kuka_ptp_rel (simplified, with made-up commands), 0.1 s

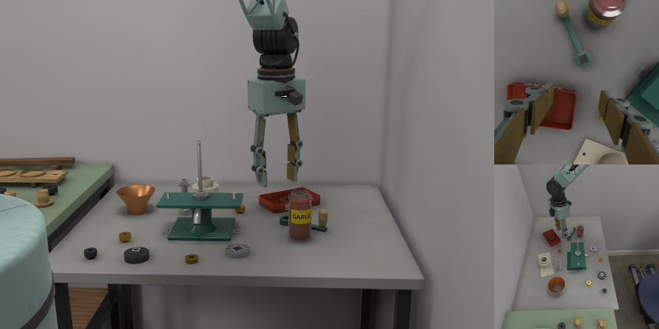R joints 68 62 75 0 41 -53, 395 -886 113, 1 -2 -100, 26 97 -2, 73. Torso joints 150. Base. Camera -550 45 512, 72 -64 -27, -66 -75 -1

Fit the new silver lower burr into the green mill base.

PTP_REL {A1 0.07, A2 -1.84, A3 4.19, A4 0.00, A5 -2.35, A6 -0.07}
